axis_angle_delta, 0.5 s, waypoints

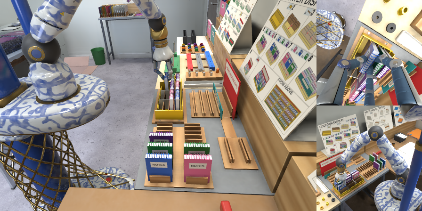R 460 243 101, 11 0 -99, 99 -3 11, 20, tips 0 -14 148, 16 11 147, -16 11 148. Base. Camera 498 -624 507, -9 83 -55, 100 6 -6

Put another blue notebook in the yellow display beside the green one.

position: 0.0 -0.1 -0.5; rotation: 0.78 -0.48 -0.41 0.1; gripper: 0.5; thumb: 0.0 0.9 -0.5; index: -0.4 -0.8 -0.3; middle: 0.4 -0.8 -0.3
base: 0.0 0.0 0.0
